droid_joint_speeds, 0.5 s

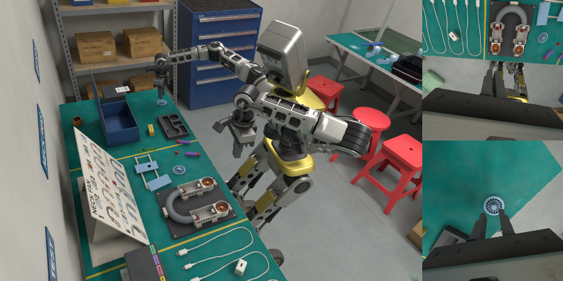R joints 99 70 -113 66 -81 78 -156, 447 -546 60, 0 0 -100, -50 -87 0, 28. L joints -11 131 39 112 136 -93 42, 328 258 332, 0 0 -100, 0 -100 0, 4. Torso joints 360. Base. Camera 653 898 983, -26 -71 -65, -96 28 8

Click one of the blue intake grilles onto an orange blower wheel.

[-0.02, -0.01, 0.00, -0.02, 0.01, -0.02, -0.01, 0.75, 0.00, 0.00, 0.00, 0.00, 0.00, 0.00, 0.00, 0.94, 0.000, 0.000, 0.000, 0.000]
